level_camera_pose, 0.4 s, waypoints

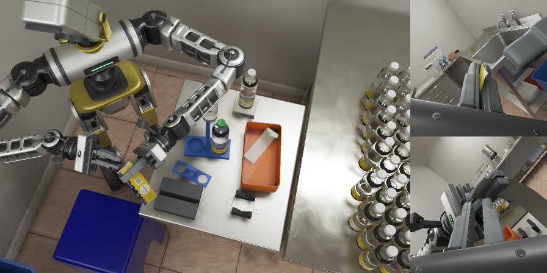R -246 1033 407, 93 -10 -34, -20 64 -74, 12. L -221 1034 363, -67 0 -74, -48 77 43, 2. Base. Camera 1393, 0 90 43, 100 0 0
R438758352593490466480564426012 L445758341433500426452577543002 B500500500

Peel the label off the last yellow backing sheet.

L445758341433500426452577543000
